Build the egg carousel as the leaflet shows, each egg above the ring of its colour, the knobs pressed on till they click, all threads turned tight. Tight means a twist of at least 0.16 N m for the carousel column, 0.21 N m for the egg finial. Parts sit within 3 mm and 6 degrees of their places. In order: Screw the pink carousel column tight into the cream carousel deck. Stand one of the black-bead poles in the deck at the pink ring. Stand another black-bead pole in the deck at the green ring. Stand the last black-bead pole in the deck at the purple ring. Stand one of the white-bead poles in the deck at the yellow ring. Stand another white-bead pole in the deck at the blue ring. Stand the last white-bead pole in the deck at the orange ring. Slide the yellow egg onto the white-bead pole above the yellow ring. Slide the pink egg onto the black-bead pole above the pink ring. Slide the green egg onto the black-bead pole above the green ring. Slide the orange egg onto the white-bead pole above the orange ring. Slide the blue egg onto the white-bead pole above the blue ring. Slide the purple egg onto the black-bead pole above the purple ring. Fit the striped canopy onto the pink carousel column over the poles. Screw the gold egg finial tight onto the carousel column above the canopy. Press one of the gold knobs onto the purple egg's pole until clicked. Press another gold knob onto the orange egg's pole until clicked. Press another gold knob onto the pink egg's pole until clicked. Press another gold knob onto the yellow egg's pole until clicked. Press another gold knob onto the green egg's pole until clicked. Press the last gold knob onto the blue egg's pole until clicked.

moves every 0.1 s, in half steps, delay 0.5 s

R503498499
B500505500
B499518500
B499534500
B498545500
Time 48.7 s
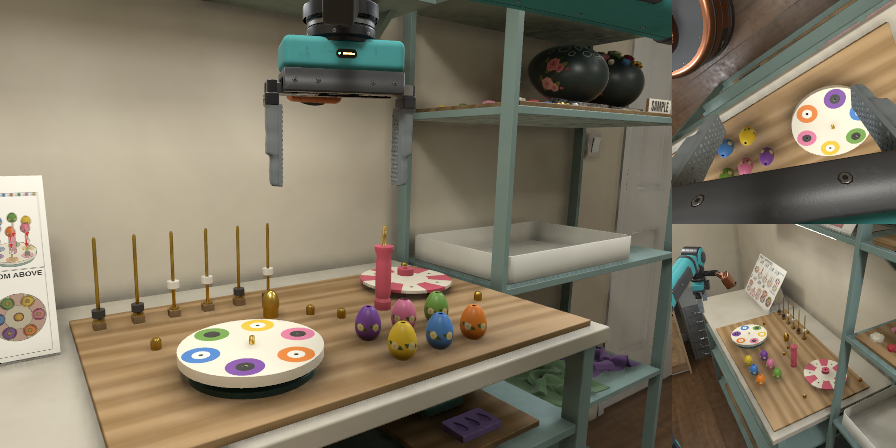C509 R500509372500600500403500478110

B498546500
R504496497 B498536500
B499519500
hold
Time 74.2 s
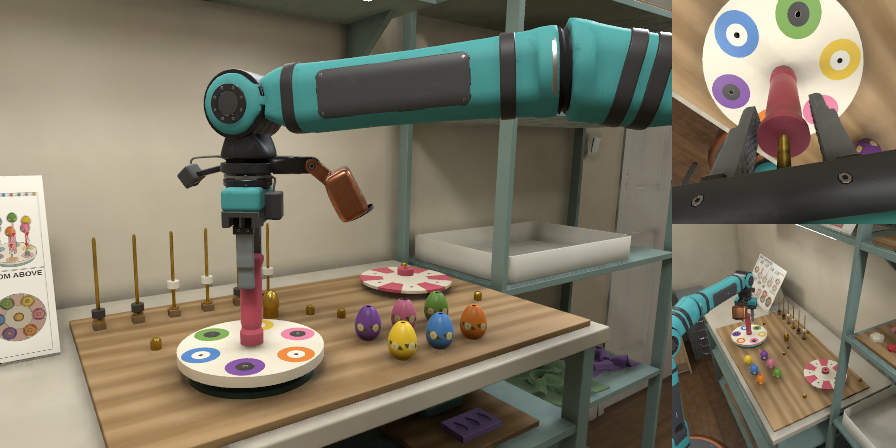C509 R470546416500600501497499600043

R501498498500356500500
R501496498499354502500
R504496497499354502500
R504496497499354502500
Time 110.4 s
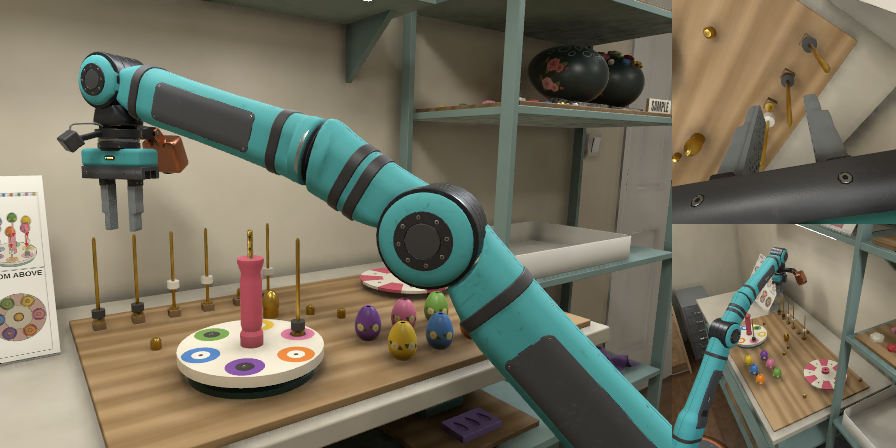C509 R412535454500600500403500525025

R503502499
R503498499502500501478
hold
hold
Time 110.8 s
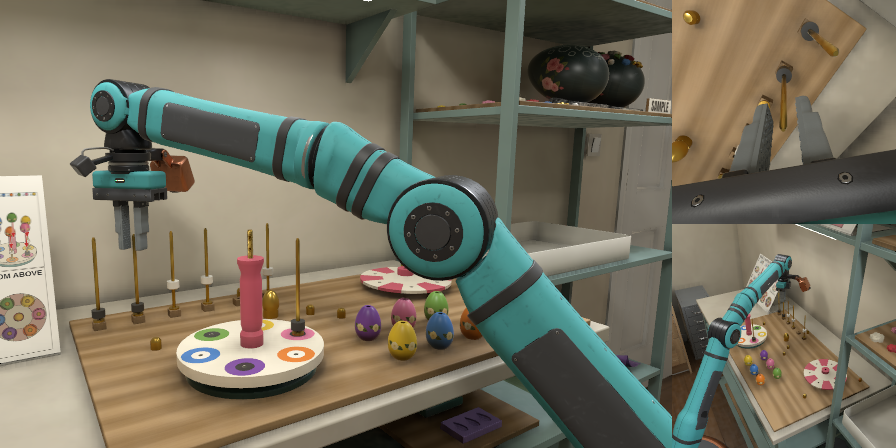C509 R413545458500600499403500525022

hold
hold
hold
R504480497
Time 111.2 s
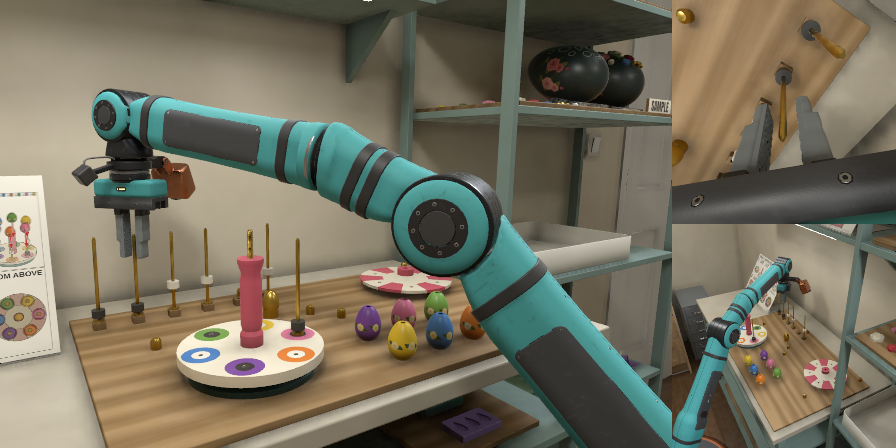C509 R413547459500600500403500525013

R504464496500498500500
R516452486500492500500
R532452471500484500500
R559460449500468500500
R585466429500456500500
R605474412500446500500
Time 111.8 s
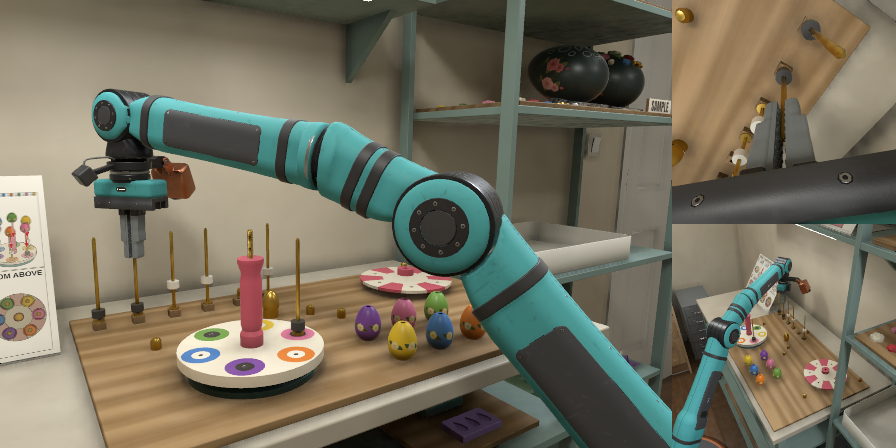C509 R413546459500600500403500525005

R614480403500440500500
R617482400500438500500
R616484402500438500500
R613484404500440500500
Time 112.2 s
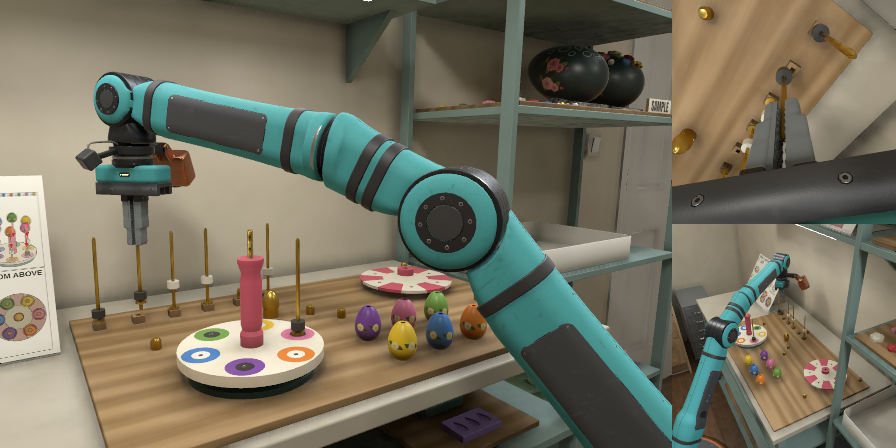C509 R417540455500600500402500517005

R605488412500446500500
R582500429500458500500
R557512453498470499500
R531514473
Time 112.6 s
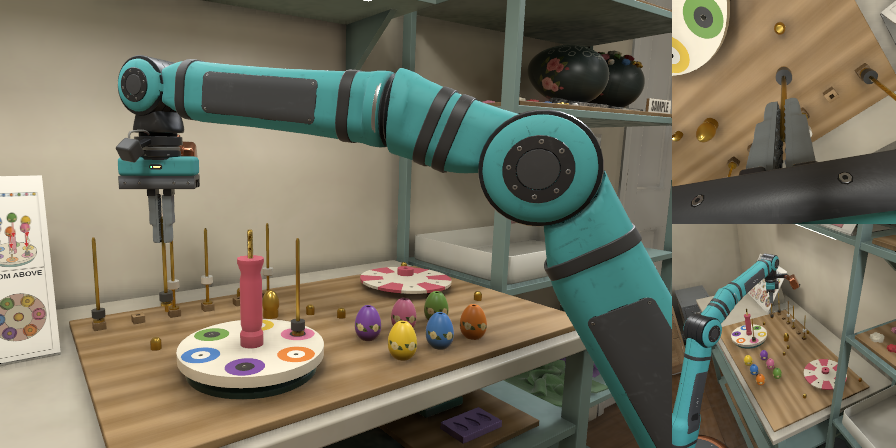C509 R436537439500600500402500481005

hold
R507500495500498500500
hold
hold
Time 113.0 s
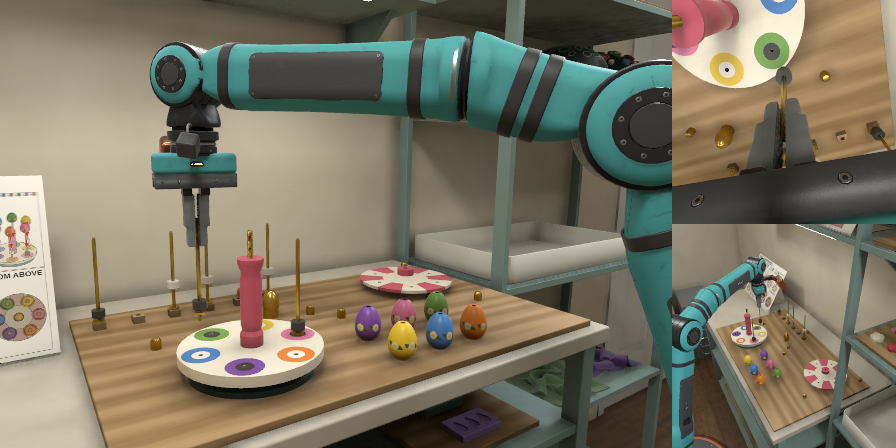C509 R451536427500600500410500456005

hold
hold
R501498498
R501502498
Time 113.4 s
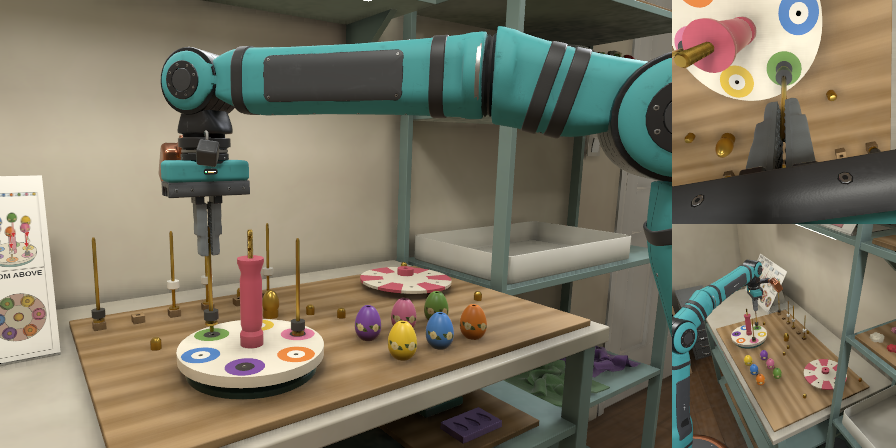C509 R454538424501600500414500449005

R501504498
R503508499
R503508499
R503510499
R503510499
R503510499
R503508499
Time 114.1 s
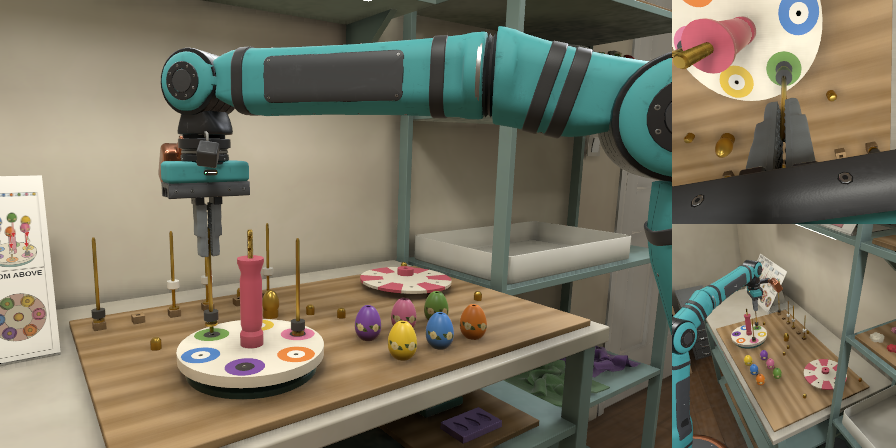C509 R454538424501600500414500449005

R503506499
hold
hold
hold
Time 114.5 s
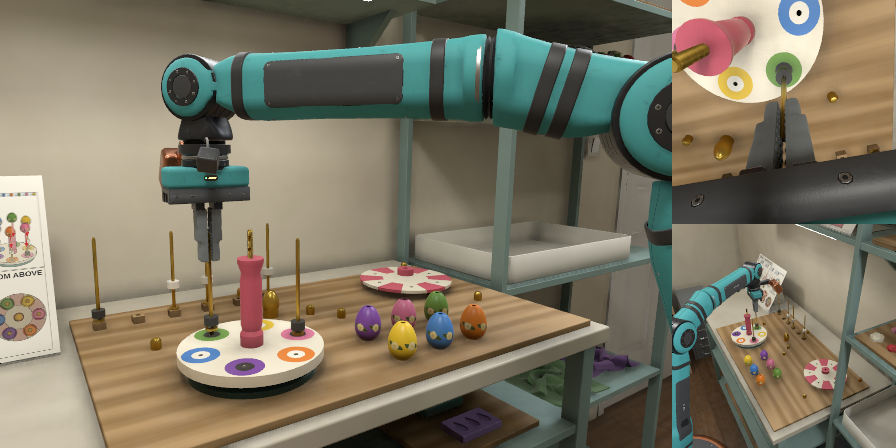C509 R454540424501600500414500449005

hold
hold
hold
hold
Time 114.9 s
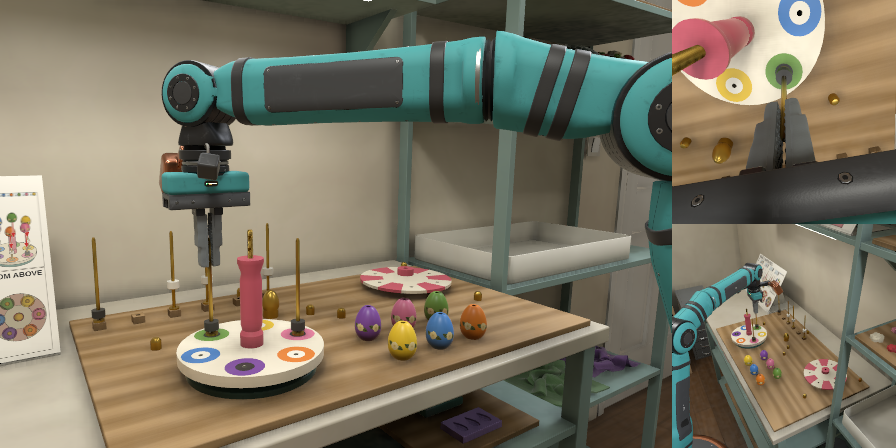C509 R454542424501600500414500449005

hold
R503498499500500500531
R503494499
R503480499
R500464500501500503500
R493458519
R481462542503498504500
R459474573507498504500
R437486589509496504500
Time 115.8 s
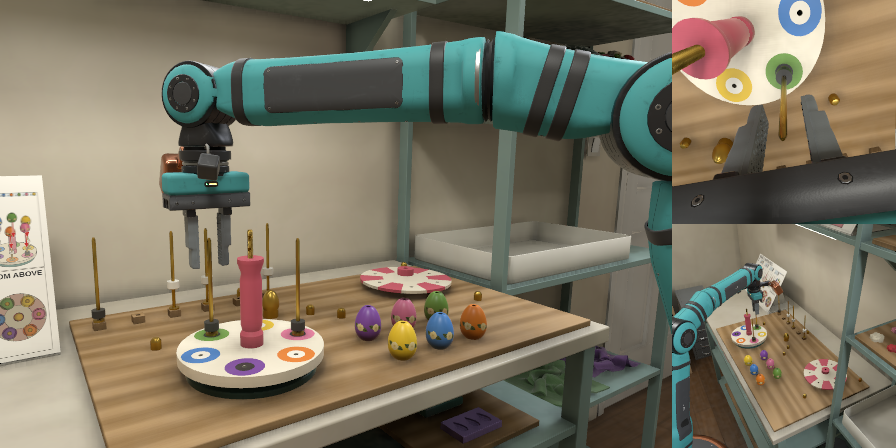C509 R454542424501600500414500449036

R406492585513496506500
R380496570512496508500
R359496545513496509500
R351498528512496508500
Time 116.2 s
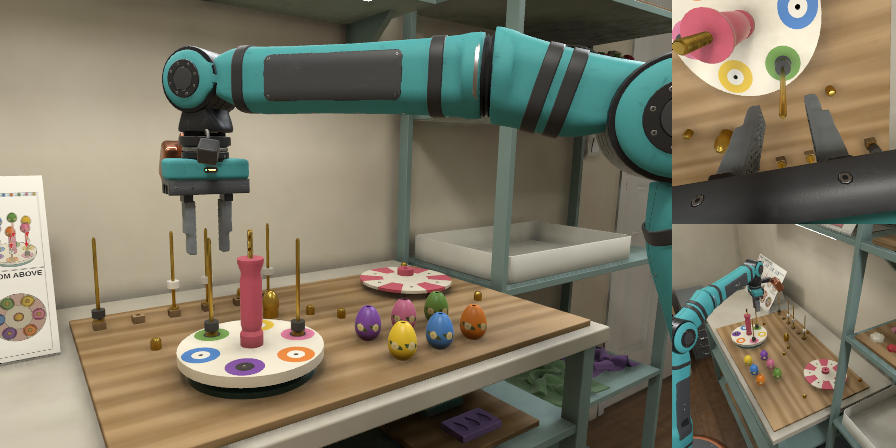C509 R452536428499600500414500449036

R352498513512496508500
R362498502510496507500
R388498500510496507500
R417498496
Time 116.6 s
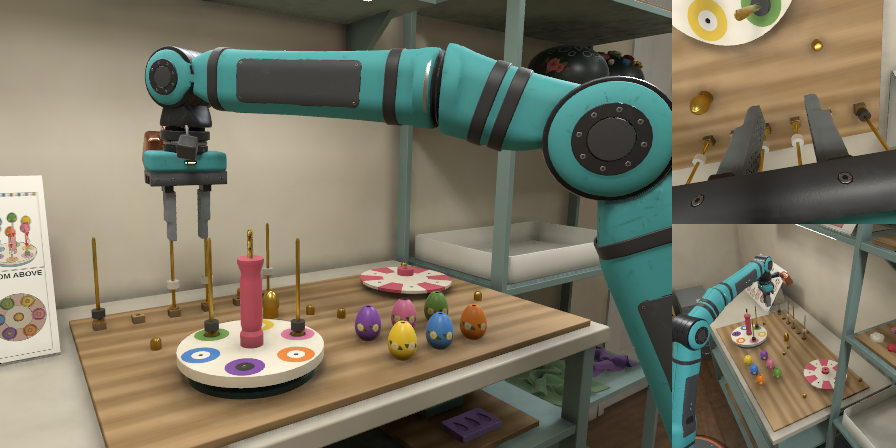C509 R440535440496600505415500447036

R453496496
hold
hold
hold
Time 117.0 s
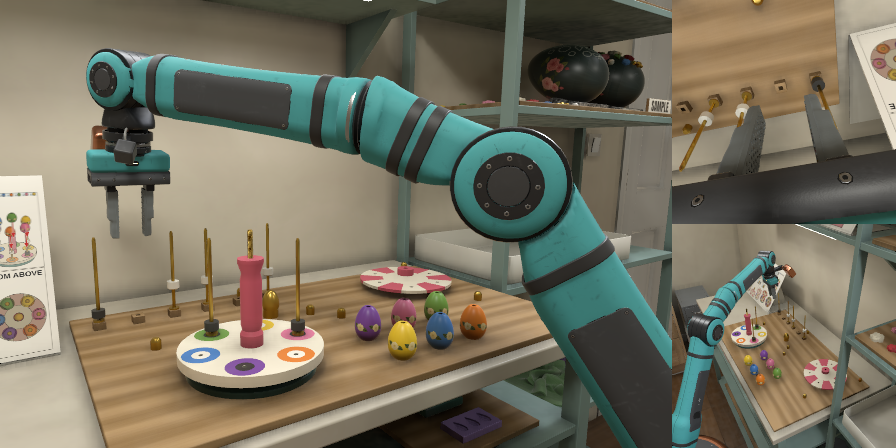C509 R416535444492599511416500445036

hold
hold
R494500513
R485508526502500501486
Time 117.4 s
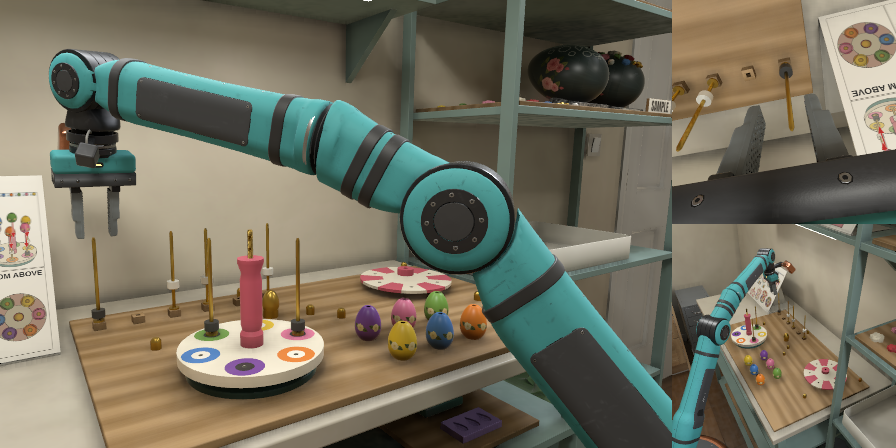C509 R405535444490599514417500444036

R475530541
R470554546
R478562534500500500500
R489556517
R498536504
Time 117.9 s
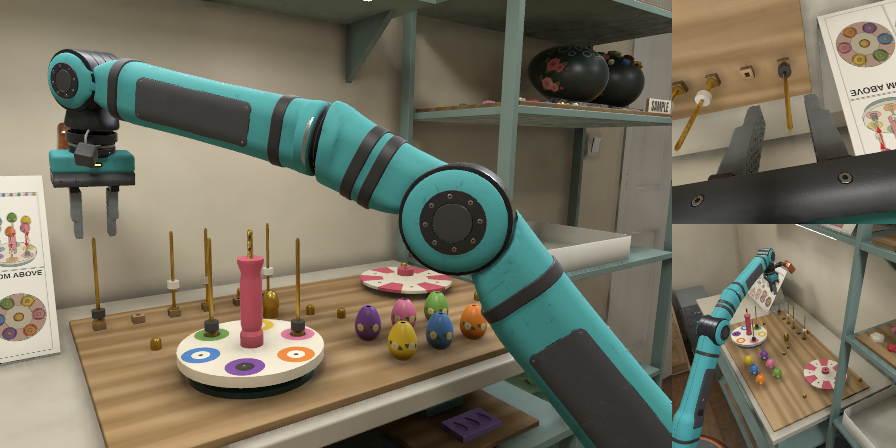C509 R405535444490599514417500444036

hold
hold
R503500499500500500478
hold
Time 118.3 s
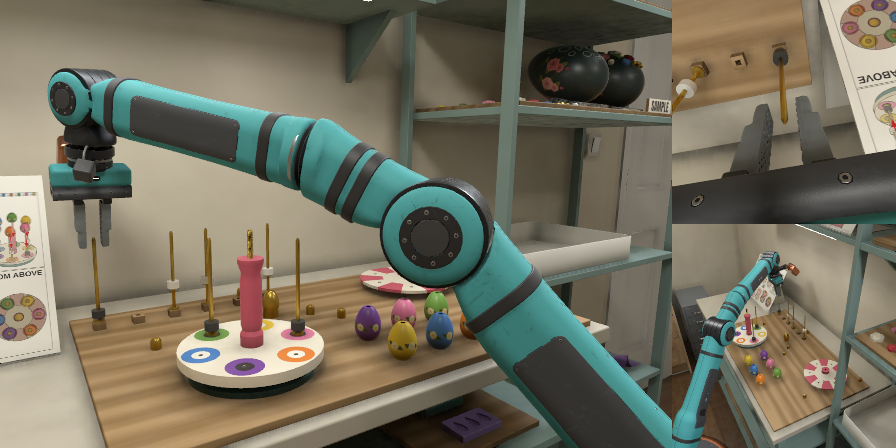C509 R400542451490598515417500444022

hold
hold
hold
hold
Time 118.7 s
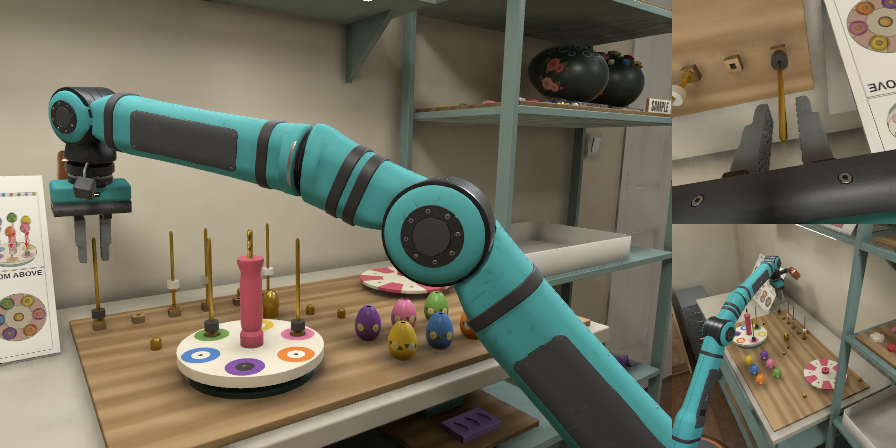C509 R399547451490598514417500444018

R503480499
R506462496
R522450482
R547450465
R579458441
R604468422
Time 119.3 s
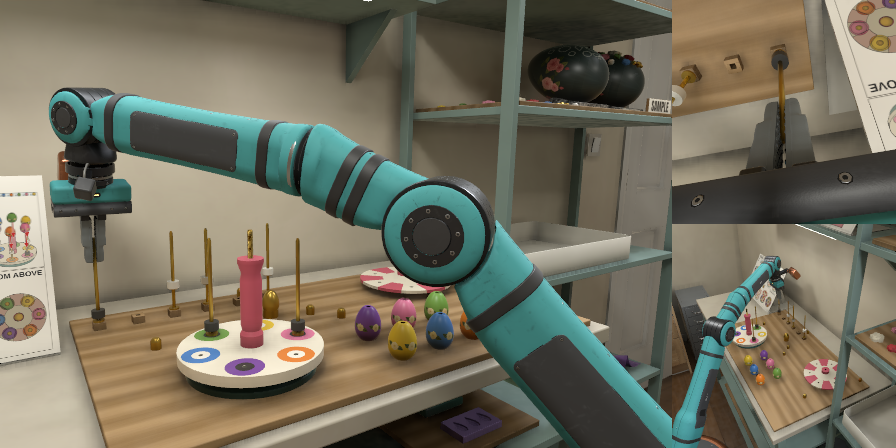C509 R400547451490598514417500444005

R622476409
R632480403500502500500
R635484400
R635484400
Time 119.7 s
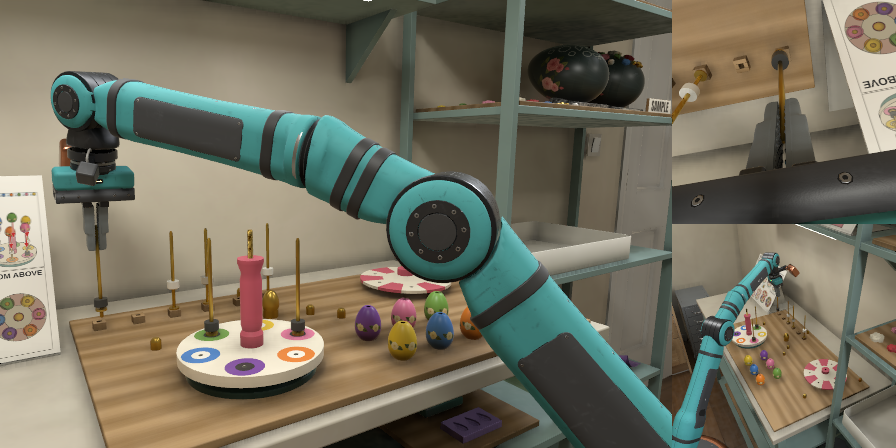C509 R403541449490599514417500444005

R636484398
R635482400
R636482398500502500500
R635482400
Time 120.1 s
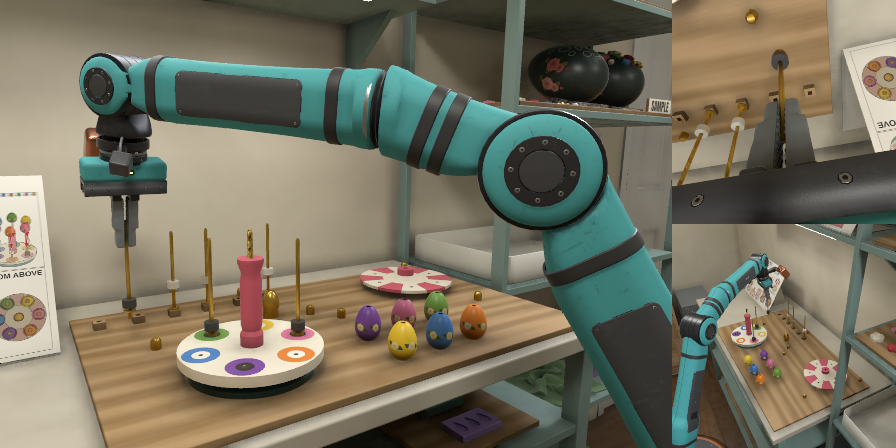C509 R422537435490598515417500445005

R633488401
R625494406
R598510426
R568524449
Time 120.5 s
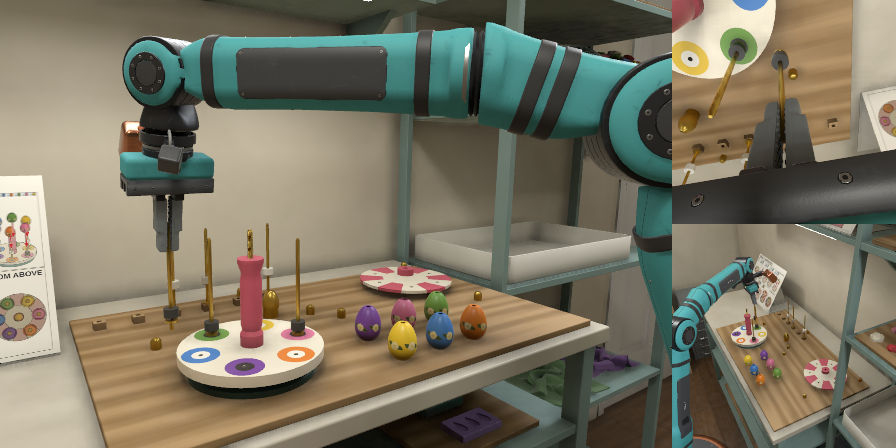C509 R446535417490598515416500445005

R536524473
hold
R507504495
hold
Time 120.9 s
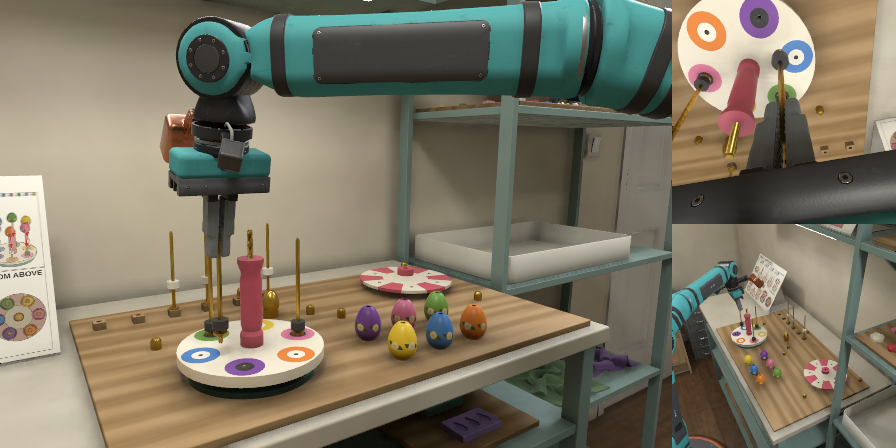C509 R466534402490598515416500446005

hold
hold
hold
R504498497
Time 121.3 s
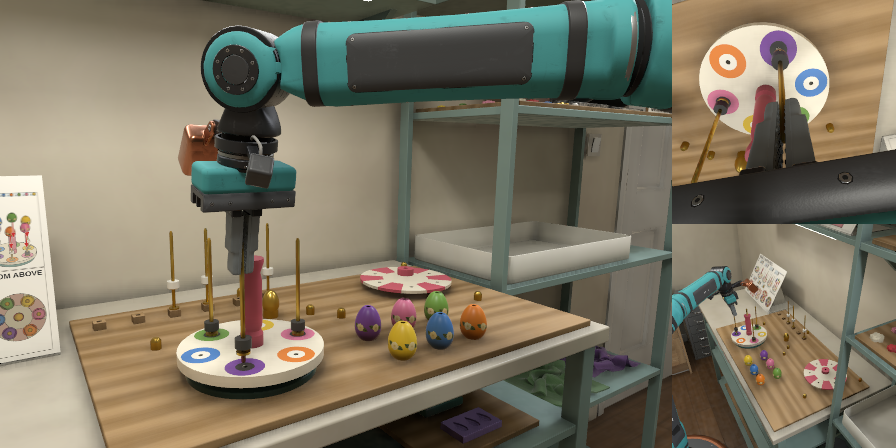C509 R470538399490598515416500446005

R504502497
R504506497
R503508499
R503508499
R503508499
R503510499
R503510499
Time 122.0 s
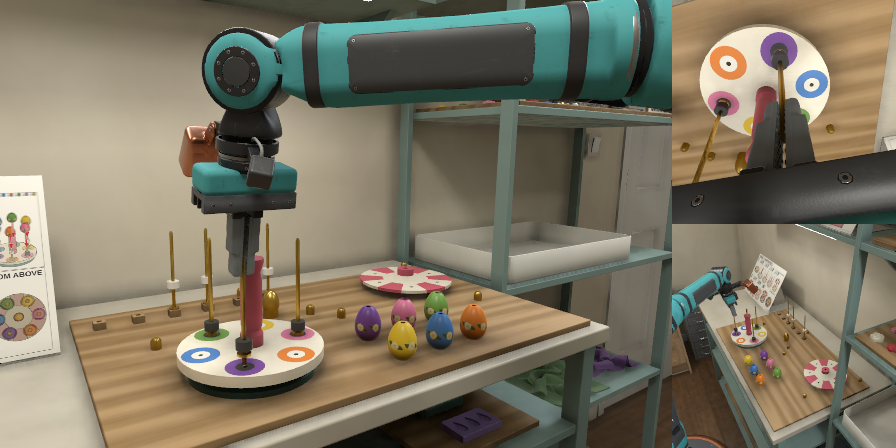C509 R471538398490598515416500446005

R503510499
R504508497500502500500
hold
hold
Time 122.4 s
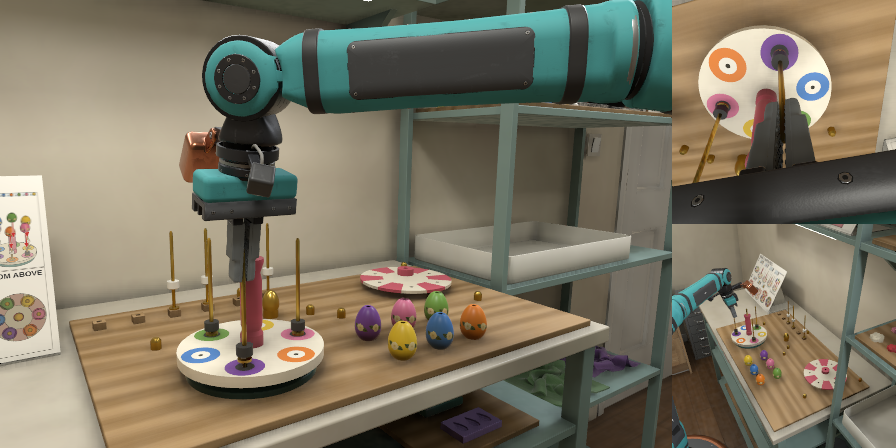C509 R471540398490598515416500446005

hold
hold
R503498499498500499531
R503494499
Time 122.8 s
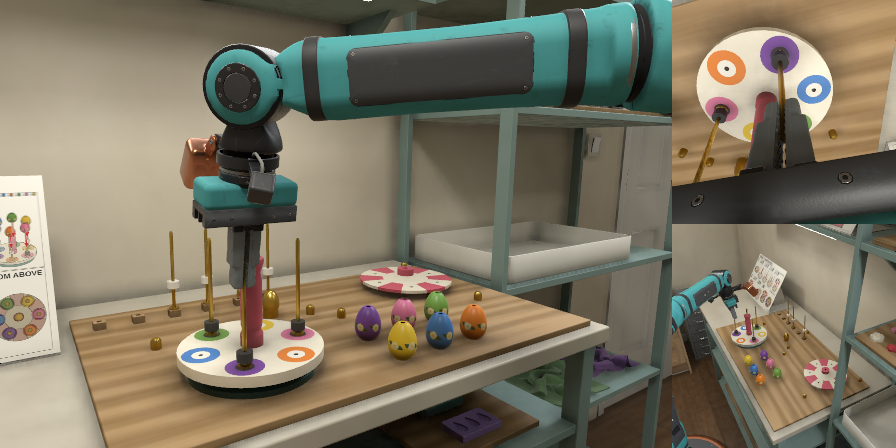C509 R471542398490598515416500446005

R503478499
R502456501
R499422506500502500500
R494396517500504500500
R485396544498512499500
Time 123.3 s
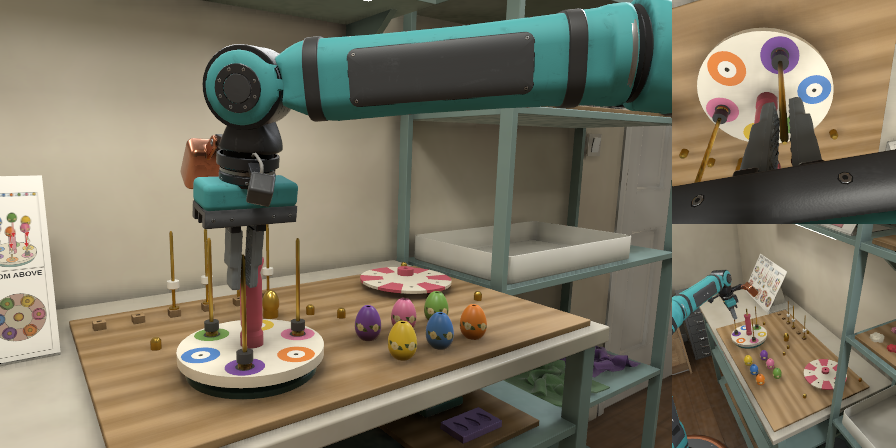C509 R471542398491598515415500447022

R475416572496520498500
R468456605495530497500
R465488628493536496500
R470510644493540496500
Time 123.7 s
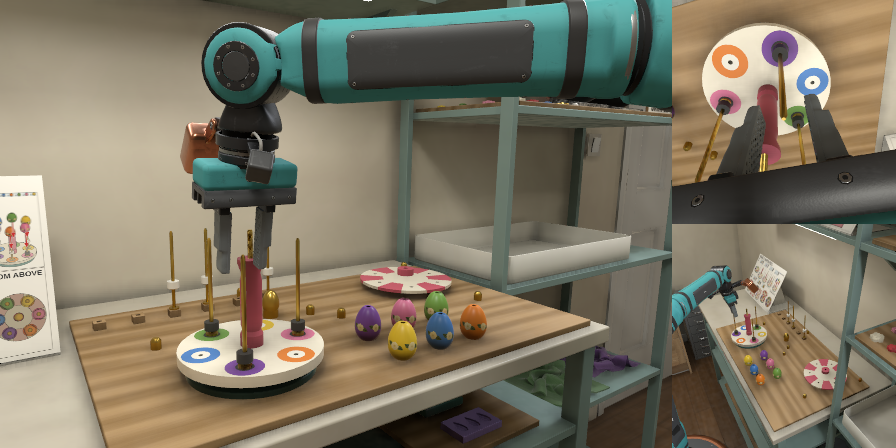C509 R471535399491599514415500447036

R480520651493540496500
R489522651492540498500
R498524651492540498500
R502524651492540498500
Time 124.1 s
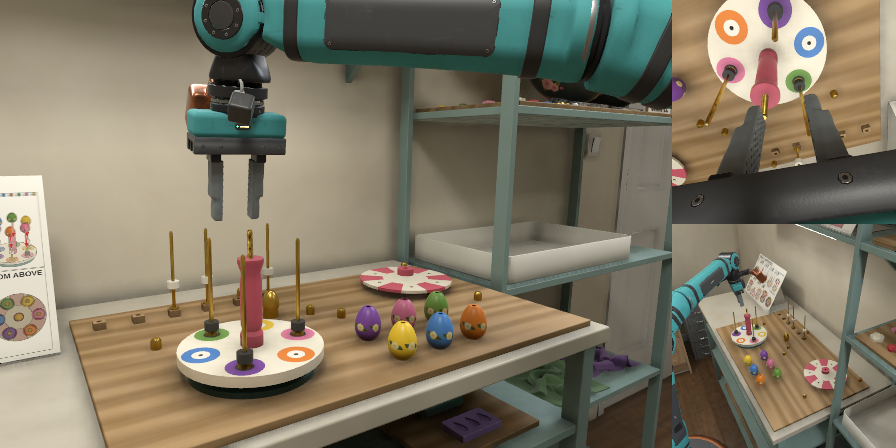C509 R466522411493599513410500457036

R504524652492540498500
R506524653494540499500
R507522651494540499500
R510522646493538501500
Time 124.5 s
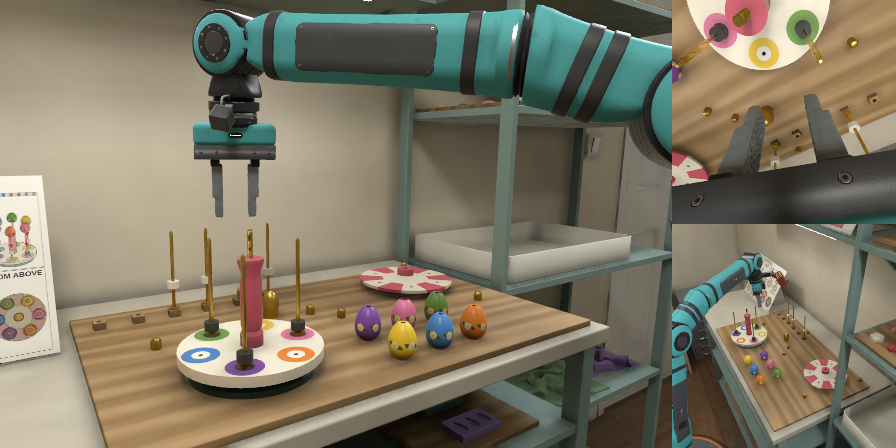C509 R462526435498600509402500478036

R508520636493536501500
R507516611495530502500
R506512581496522500500
R504504547
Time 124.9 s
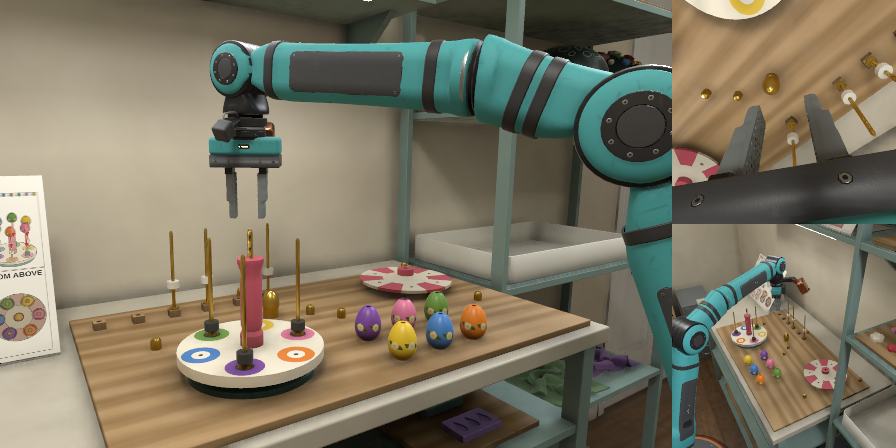C509 R463530463500600504400500504036

R503502521500506500500
hold
hold
hold
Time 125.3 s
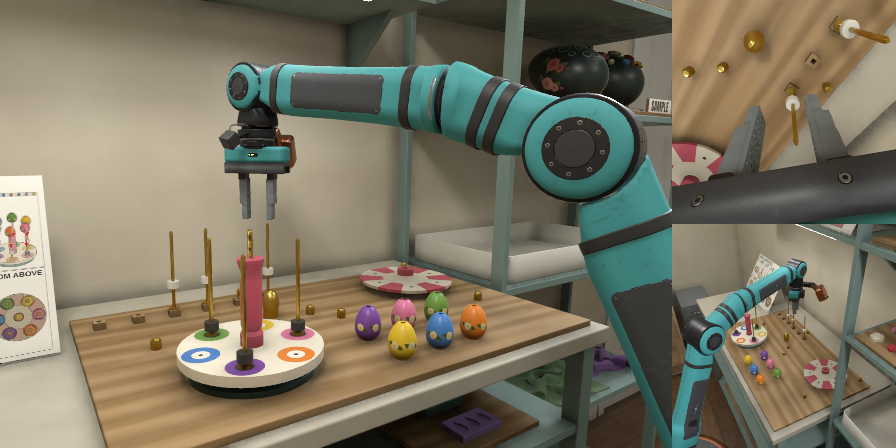C509 R463534481500600500402500520036

R507502513
R512510526500500500486
R515534537
R514558538
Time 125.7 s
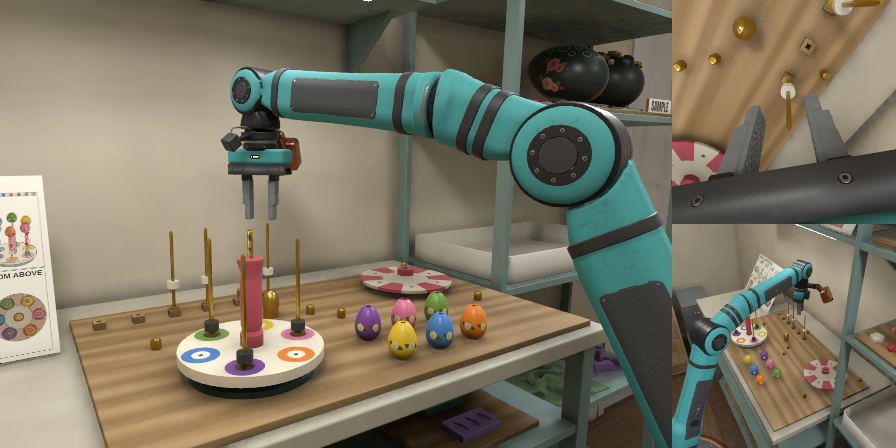C509 R463534486500600499403500524036

R511568528
R508560515
R505538503
hold
hold
